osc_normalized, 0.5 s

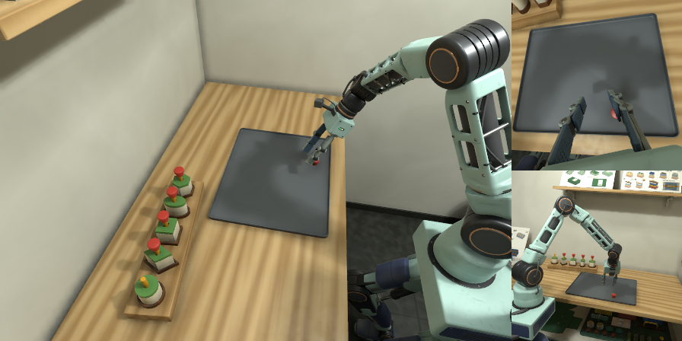R 418 -331 910, 44 12 -89, 23 -97 -1, 52. Base. Camera 454 461 1606, 13 -69 -71, -98 -20 1

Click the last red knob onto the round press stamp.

[-0.153, -0.243, -0.045, -0.005, -0.007, -0.020, 0.25, 0.000, 0.000, 0.000]
